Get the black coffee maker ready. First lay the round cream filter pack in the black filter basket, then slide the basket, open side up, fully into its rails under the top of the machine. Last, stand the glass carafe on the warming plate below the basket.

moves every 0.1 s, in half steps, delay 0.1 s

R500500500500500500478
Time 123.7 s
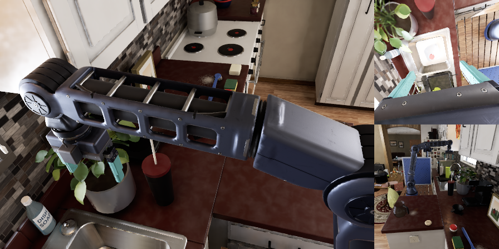C542 R440621348500600500596500471110e558584312

R512508513500498500500
R527520535500492500500
R549536561500486500500
R563546579500482500500
R574554590500480500500
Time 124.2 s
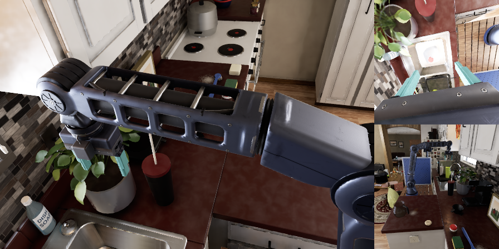C542 R445625355500600500597500477088e560583312

R578558596500480500500
R580558597500480500500
R580558597500478500500
R578556596500478500500
R578558596500478500500
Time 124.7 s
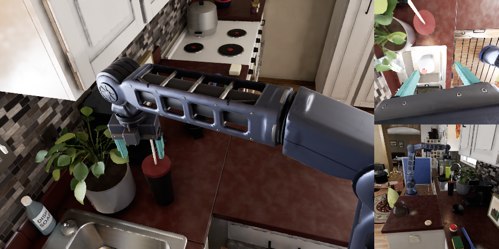C542 R462638376500600500600500492088e569582312

R577558598501480498500
R578558596503480499500
R578558596502478501500
R578558596500478500500
R578558596500478500500
